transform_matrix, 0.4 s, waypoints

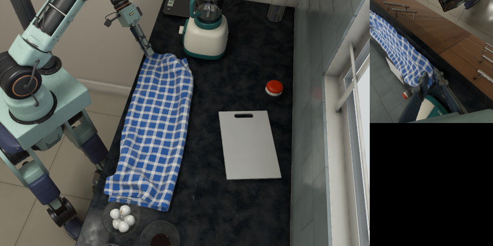R 43 487 35, 70 -3 -71, -70 18 -69, 20. Camera 818 -171 1029, -36 42 -83, 73 68 3
matrix: -0.151 -0.697 0.701 0.043 -0.983 0.183 -0.030 0.487 -0.108 -0.693 -0.713 0.035; gripper: 0.020

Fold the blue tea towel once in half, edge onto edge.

matrix: -0.093 -0.766 0.636 0.014 -0.991 0.134 0.016 0.489 -0.098 -0.629 -0.771 0.073
